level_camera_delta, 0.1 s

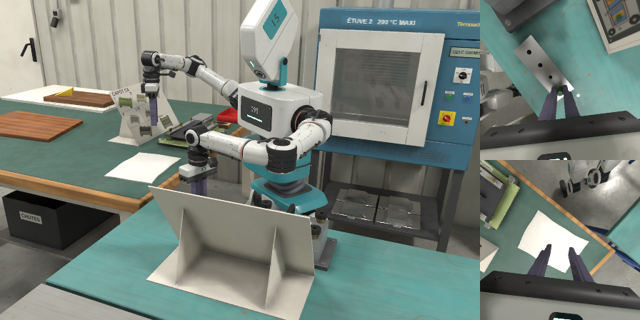R -355 500 1700, 0 100 0, 11 0 -99, 45. L -129 675 1259, 0 100 0, -68 0 -73, 16. Base. Camera 1622, 1 37 93, 100 -1 0

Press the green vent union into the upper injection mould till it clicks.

R500500500500500500500 L505480497500499500484 B500500500
